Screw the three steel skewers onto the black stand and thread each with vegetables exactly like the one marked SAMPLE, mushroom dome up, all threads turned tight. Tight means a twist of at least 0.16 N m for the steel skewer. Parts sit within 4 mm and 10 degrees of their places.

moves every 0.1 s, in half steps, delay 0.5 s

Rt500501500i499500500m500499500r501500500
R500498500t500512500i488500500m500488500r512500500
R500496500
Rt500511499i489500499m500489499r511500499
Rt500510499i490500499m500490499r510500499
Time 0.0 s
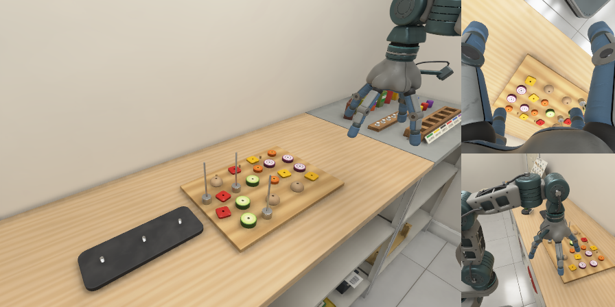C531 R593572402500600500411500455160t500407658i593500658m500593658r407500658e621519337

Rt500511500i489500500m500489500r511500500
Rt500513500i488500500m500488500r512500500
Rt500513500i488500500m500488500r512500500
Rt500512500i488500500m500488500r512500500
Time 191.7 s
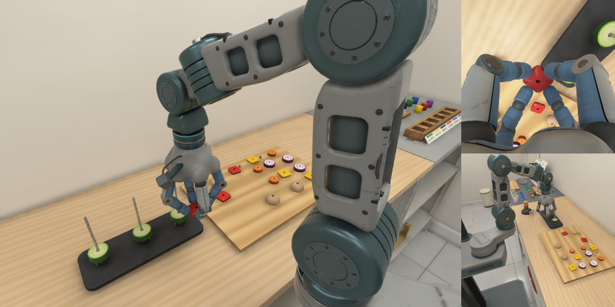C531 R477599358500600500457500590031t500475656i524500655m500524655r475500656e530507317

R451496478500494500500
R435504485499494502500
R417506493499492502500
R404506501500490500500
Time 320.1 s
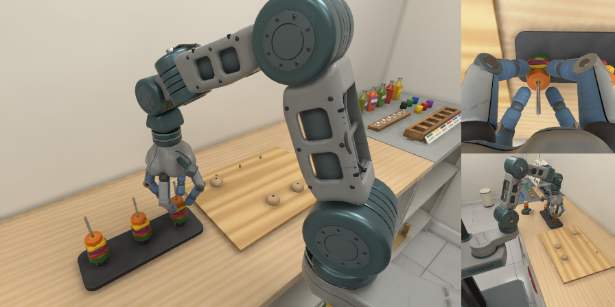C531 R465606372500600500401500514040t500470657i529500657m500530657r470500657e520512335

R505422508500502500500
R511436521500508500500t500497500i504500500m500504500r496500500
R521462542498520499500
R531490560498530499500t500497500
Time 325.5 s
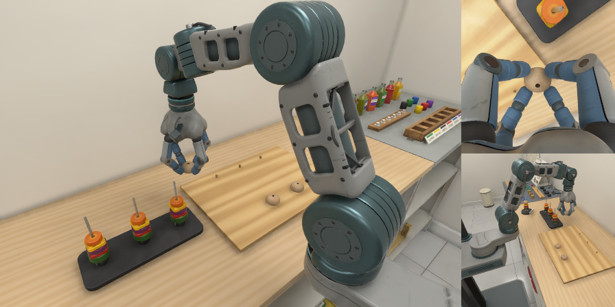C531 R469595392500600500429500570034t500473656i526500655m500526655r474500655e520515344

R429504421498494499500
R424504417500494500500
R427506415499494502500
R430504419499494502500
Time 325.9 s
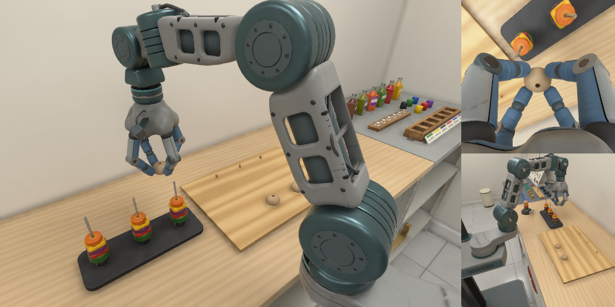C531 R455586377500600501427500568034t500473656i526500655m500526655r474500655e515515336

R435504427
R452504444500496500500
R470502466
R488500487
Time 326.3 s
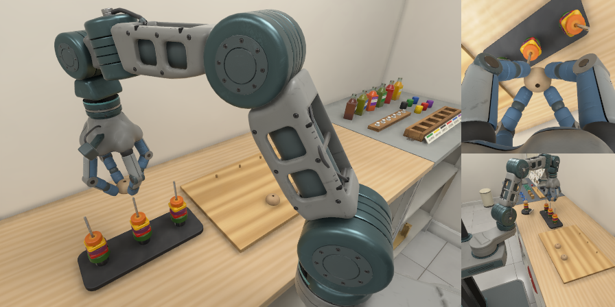C531 R440587359501600500424500565034t500473656i526500655m500526655r474500655e506517329

R495500496
hold
hold
hold
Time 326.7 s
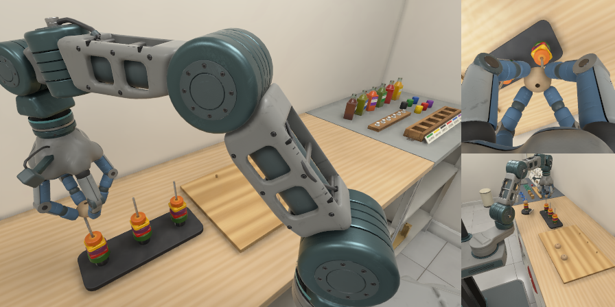C531 R428588345501600500422501563034t500472656i526500655m500526655r474500655e497521323

hold
R502508501
R502516501
R500522500
R500530500
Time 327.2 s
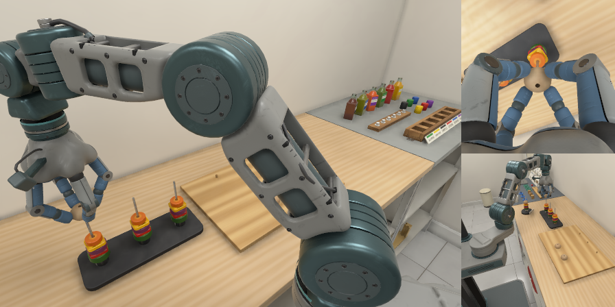C531 R427588344500600500422500563034t500472656i526500655m500526655r474500655e495522322

R500548500
R500560500
R500552500
R502534501t500505498i493500497m500492497r507500497
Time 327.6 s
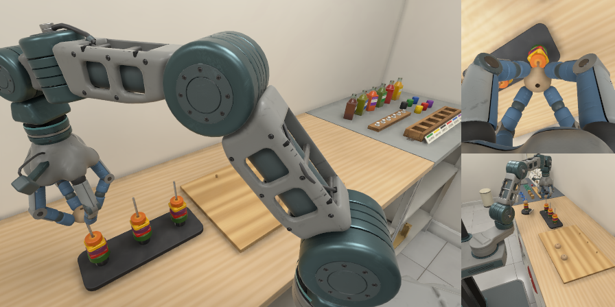C531 R427590344500600500422500563034t500473656i526500655m500526655r474500655e496522322

R502514501t500502499i498500499m500497499r502500499
R500504500t500499500i501500500m500501500r499500500
R500500500t500497500i503500500m500503500r497500500
hold
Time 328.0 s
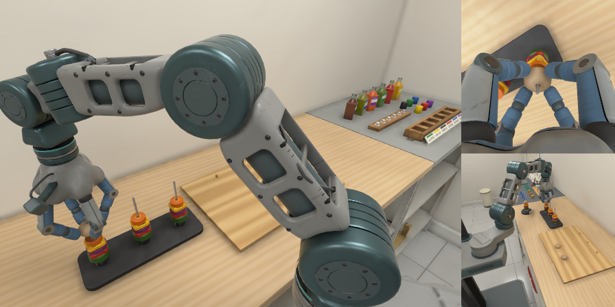C531 R427601344501600500422501563034t500472656i526500655m500526655r474500655e495523323

hold
Ri502500500m500503500r498500500
Rt500498501i504500501m500504501r496500501
Rt500497501m500504501r496500501
Ri504500502m500504502r496500502
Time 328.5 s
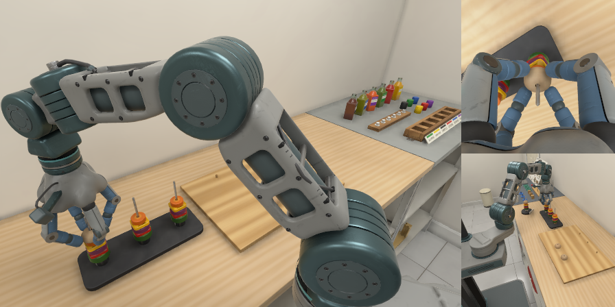C531 R427604344500600500422500563037t500471656i527500656m500527656r473500655e494523323

Rt500498501m500503501
R500496500i502500501r498500501
R500484500
R500468500
R500444500
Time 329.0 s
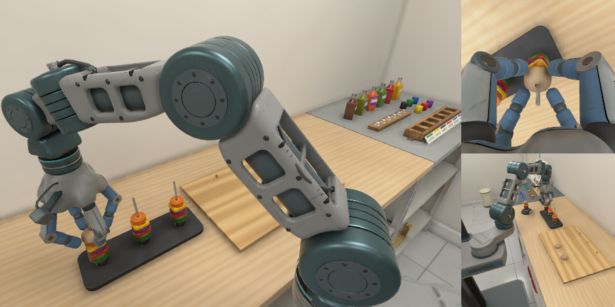C531 R427604344500600500422500563045t500468657i531500656m500532656r469500656e494523323

R506428502
R526432512500496500500
R549448522500492500500t500501500i499500500m500499500r501500500
R574470536500490500500
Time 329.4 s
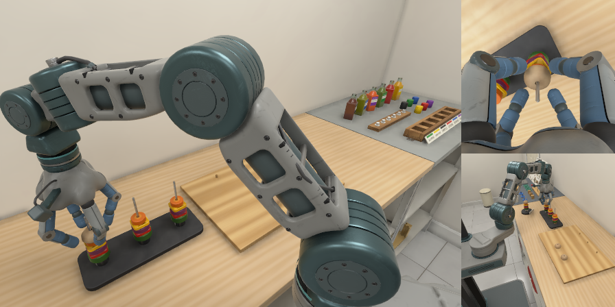C531 R427601344500600500422500563049t500466657i534500657m500534657r466500657e494523323

R592486545500486500500
R602492548500484500500
R604494549499484497500
R604496549499484497500
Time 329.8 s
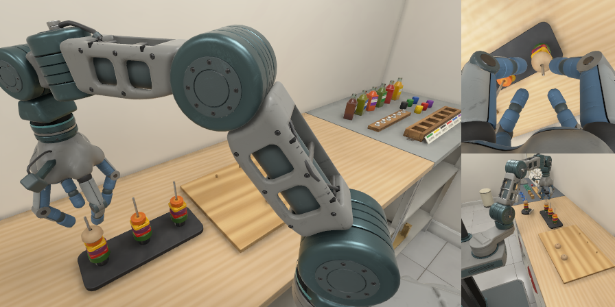C531 R430588346500600500421500561049t500466657i534500657m500534657r466500657e498520323

R601498550501486498500
R602508548501486498500
R598522547499486497500e557490502
R594536545499486497500
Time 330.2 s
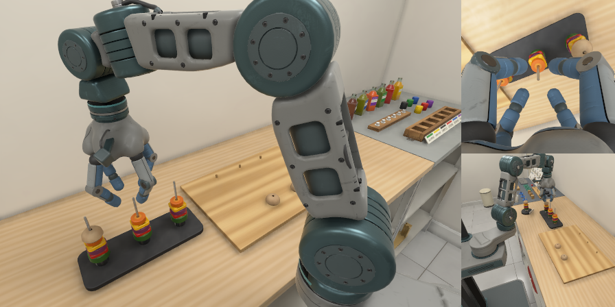C531 R450584355499600500415499553048t500467657i533500657m500534657r467500657e514512325

R592544545501486498500
R592548545501486498500
R592548545500486500500
R591550542500486500500
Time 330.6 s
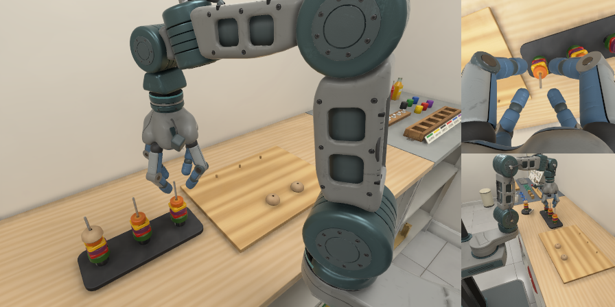C531 R472586365499600500409499543048t500467657i533500657m500534657r467500657e530508326

R591550542501488498500
R591550542501488498500
R588548543500486500500
R587546541500488500500
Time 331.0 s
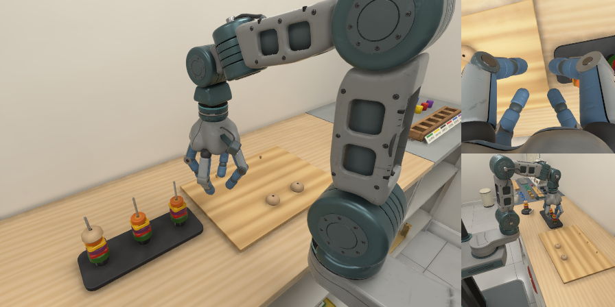C531 R492595375500600500405500532048t500467657i533500657m500534657r467500657e541507328

R580544538501488498500
R558532528503492499500
R536520518502496501500
R519508507500498500500
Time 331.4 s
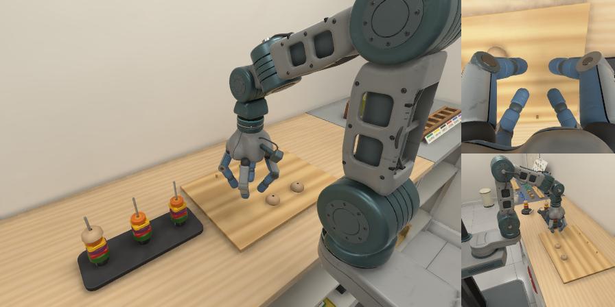C531 R512606384500600500403500523048t500467657i533500657m500534657r467500657e548507332

R506502502
hold
hold
hold
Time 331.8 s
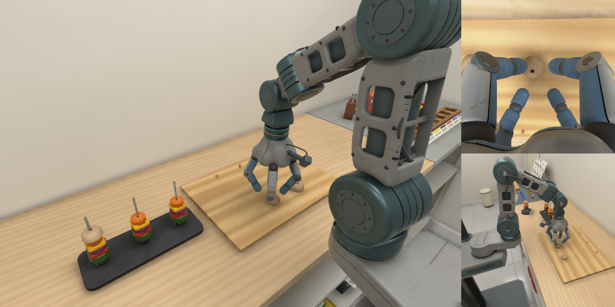C531 R527614392500600500401500515048t500467657i533500657m500534657r467500657e553507339

R500512500
R500524500
R500530500
R500530500
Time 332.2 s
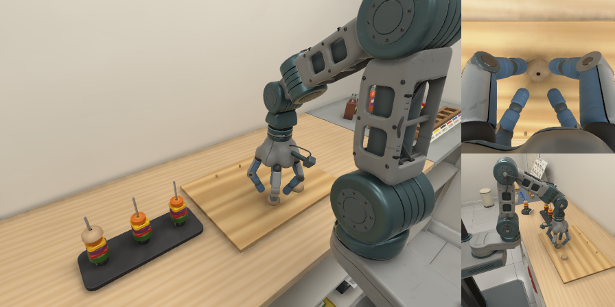C531 R528615392500600500401500515048t500467657i533500657m500534657r467500657e554507340

R500526500
R500518500
R500508500
Rt500499500r499500500
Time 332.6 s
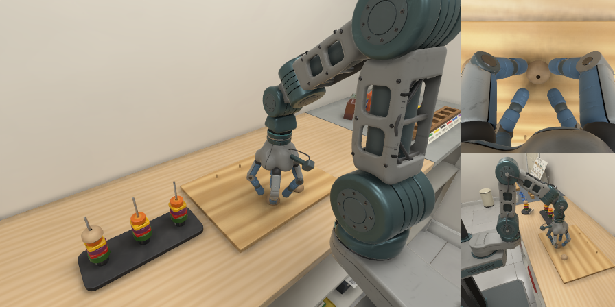C531 R528618392500600499401500515048t500467657i533500657m500534657r467500657e553508342

R500506500500500500500i501500500
Rt500510500i490500500m500490500r510500500
Rt500503499i495500499m500495499r504500499
Rt500507497i489500496m500489496r510500496
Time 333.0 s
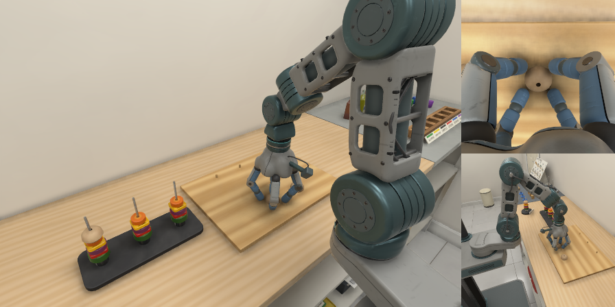C531 R528623392500600500401500515047t500467657i533500657m500534657r467500657e552508345

Rt500510496i484500494m500484494r515500494
R500500500
R503490499m500487496
R500478500
R500462500
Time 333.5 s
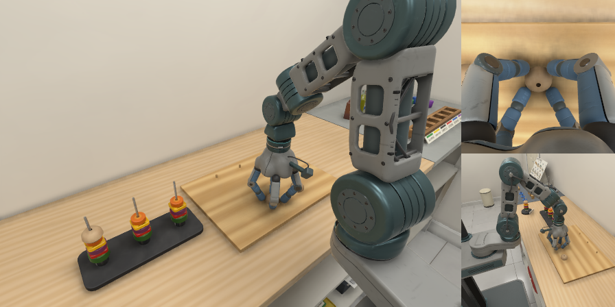C531 R528623392500600500401500515038t500472657i528500657m500529657r472500657e551508345

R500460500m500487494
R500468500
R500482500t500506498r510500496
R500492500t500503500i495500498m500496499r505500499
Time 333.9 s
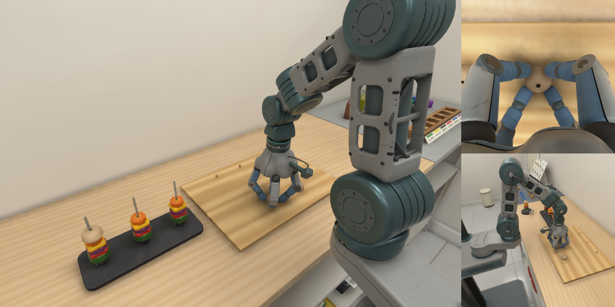C531 R528622392500600500401500515033t500474656i526500657m500526656r475500656e552508345

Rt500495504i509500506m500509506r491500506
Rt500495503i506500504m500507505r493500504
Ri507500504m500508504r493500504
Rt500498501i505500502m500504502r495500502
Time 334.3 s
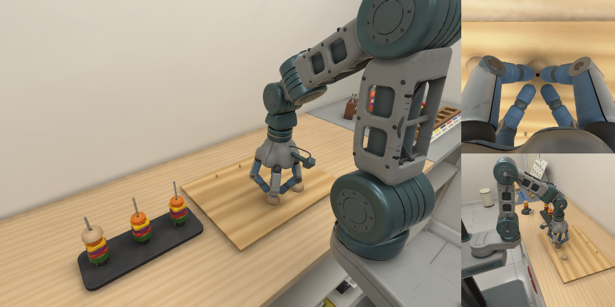C531 R528615392500600500401500515016t500481654i516500653m500516652r484500653e554507340

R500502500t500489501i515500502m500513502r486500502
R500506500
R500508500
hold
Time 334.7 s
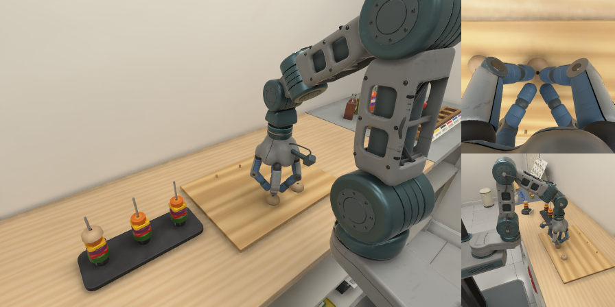C531 R528614392500600500401500515021t500479656i518500655m500519655r482500655e554507339

Rm500502500
hold
hold
R500512500
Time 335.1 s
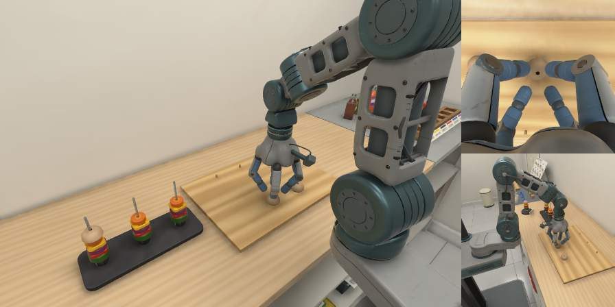C531 R528614392500600500401500515040t500470657i529500658m500529658r471500658e554507340

R500524500
R500532500
R501530498
R501524498
R500518500
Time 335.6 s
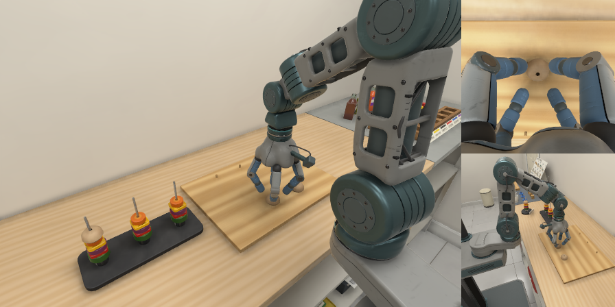C531 R528615392500600500401500515048t500467657i534500658m500533658r467500658e554507340

hold
R500506500
hold
hold
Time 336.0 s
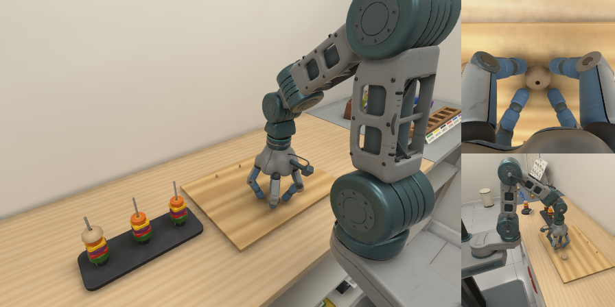C531 R528622392500600500401500515048t500467657i534500658m500533658r467500658e552508344

hold
Rt500506500i494500500m500494500r506500500
Rt500502499i497500499m500497499r503500499
Rt500506498i490500497m500491497r509500497
Rt500509496i485500494m500485494r515500494
R500502500t500509497i484500495m500485495r515500495
R500494500i488500496
R500484500
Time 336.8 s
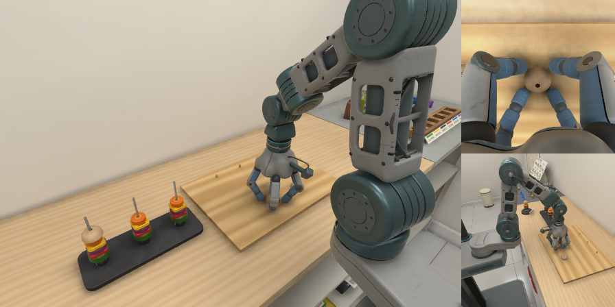C531 R528623392500600500401500515046t500468657i533500658m500533658r467500658e552508345

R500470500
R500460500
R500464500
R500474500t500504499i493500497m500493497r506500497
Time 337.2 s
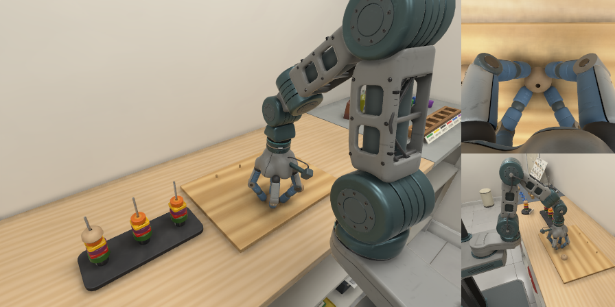C531 R528623392500600500401500515033t500473655i526500656m500526655r474500655e551508345

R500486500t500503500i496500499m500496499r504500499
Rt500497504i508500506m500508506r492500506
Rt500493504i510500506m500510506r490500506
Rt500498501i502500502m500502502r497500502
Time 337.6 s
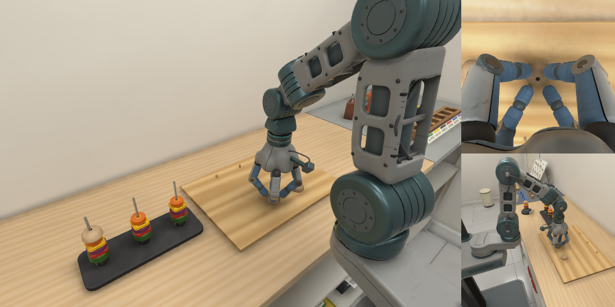C531 R528617392500600500401500515023t500477654i520500654m500519654r481500654e553508341

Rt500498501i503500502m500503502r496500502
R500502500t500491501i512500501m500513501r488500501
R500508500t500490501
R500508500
